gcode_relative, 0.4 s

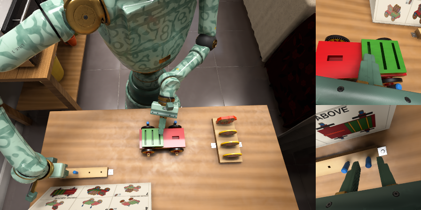R 287 -599 66, 0 0 -100, -55 -84 0, 34. L 373 -169 90, 57 -56 -60, -70 -72 0, 0. Base. Camera 558 -325 885, -34 25 -91, 56 83 1

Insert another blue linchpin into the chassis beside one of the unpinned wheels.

T1 G91 G1 X-0.6 Y-0.4 Z-7.1
